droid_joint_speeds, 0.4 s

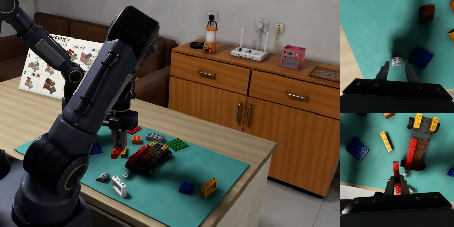R joints -5 31 18 115 -37 50 31, 391 -106 107, 0 1 -100, 30 -95 -1, 15. L joints -15 38 -7 108 -24 40 15, 441 143 60, 0 0 -100, -23 -97 0, 44. Torso joints 521. Base. Camera -393 -779 719, 77 47 -43, 54 -84 5

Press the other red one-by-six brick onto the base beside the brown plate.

[0.28, 0.11, -0.20, -0.36, 0.06, 0.02, -0.12, 1.00, 0.00, 0.00, 0.00, 0.00, 0.00, 0.00, 0.00, 0.60, 0.000, 0.000, 0.000, 0.000]
